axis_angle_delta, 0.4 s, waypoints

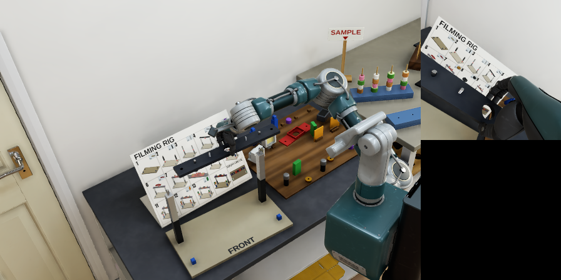R 542 28 1076, 2 -1 -100, 95 -32 2, 44, tips 15 17 124, 24 76 125, 6 76 125, -10 42 56, -22 41 51. Base. Camera -286 852 2085, 57 -52 -64, -73 -67 -11

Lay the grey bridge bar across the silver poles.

position: -0.6 7.3 -0.3; rotation: -0.10 0.11 -0.99 0.2; gripper: 2.9; thumb: 0.3 3.4 -1.0; index: -0.2 -1.8 -0.4; middle: 0.0 -1.7 -0.5; ring: 0.0 -0.1 0.0; little: 0.0 0.0 0.0
